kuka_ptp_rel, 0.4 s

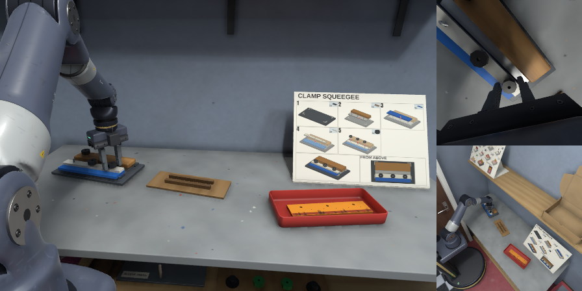R joints -11 59 62 0 59 139, 619 113 51, 0 0 -100, 79 -62 0, 37. Torso joints 528. Base. Camera -174 -291 458, 92 7 -38, 8 -100 1

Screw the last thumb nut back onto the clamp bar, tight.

PTP_REL {A1 -0.24, A2 -1.39, A3 -0.34, A4 -0.32, A5 1.77, A6 -1.05}
